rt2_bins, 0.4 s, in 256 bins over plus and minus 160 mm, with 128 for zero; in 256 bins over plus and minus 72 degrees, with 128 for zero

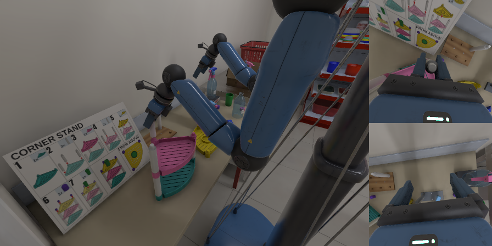R 582 -347 1125, 50 3 -86, 5 -100 0, 94. L 493 198 1087, 48 13 -87, 26 -97 0, 26. Base. Camera 55 606 1460, 47 -70 -54, -83 -56 0

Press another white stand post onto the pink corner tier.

0 128 128 128 128 128 128 0 129 128 118 128 128 128 254 128 128 128
